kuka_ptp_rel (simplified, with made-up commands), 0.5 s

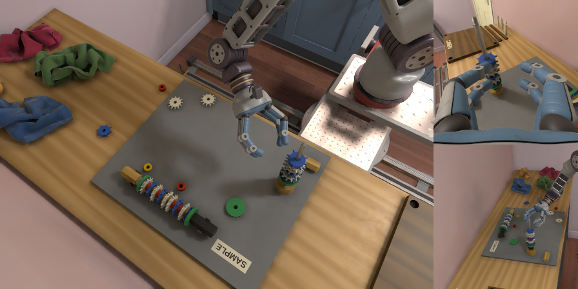R joints 47 31 115 63 78 -57, 732 -164 202, 45 79 -42, 87 -50 0, 49, tips 18 -32 147, 18 33 146, -18 33 147, -18 -33 146. Torso joints 418. Base. Camera 1074 -55 853, -37 -30 -88, -57 82 -4

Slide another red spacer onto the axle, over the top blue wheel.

PTP_REL {A1 0.78, A2 7.41, A3 -2.58, A4 18.13, A5 -11.08, A6 -1.52}
GRIP(27.4)
SET_thumb({thumb_x 0.0, thumb_y 7.2, thumb_z -2.0})
SET_index({index_x 0.0, index_y -10.6, index_z -1.9})
SET_middle({middle_x 0.0, middle_y -9.8, middle_z -1.9})
SET_ring({ring_x 0.0, ring_y 9.8, ring_z -1.9})
